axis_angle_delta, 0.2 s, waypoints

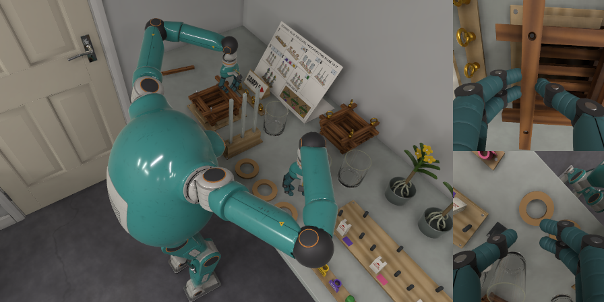R 305 -313 206, -1 -1 -100, -70 71 0, 25, tips 0 -22 146, 12 21 147, -12 20 146. L 440 315 119, 3 0 -100, -100 0 -3, 12, tips 0 15 145, 12 -14 147, -12 -14 147. Base. Camera -232 -705 1178, 34 53 -78, 85 -53 1

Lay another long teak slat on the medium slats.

right gripper: 2.5; thumb: 0.0 0.1 0.0; index: 0.0 0.0 0.0; middle: 0.0 0.0 0.0
left position: 0.0 0.0 -0.1; rotation: 0.36 -0.90 -0.25 0.1; gripper: 0.0; thumb: 0.0 -2.5 -1.3; index: 0.0 2.2 -1.1; middle: 0.0 2.1 -1.0
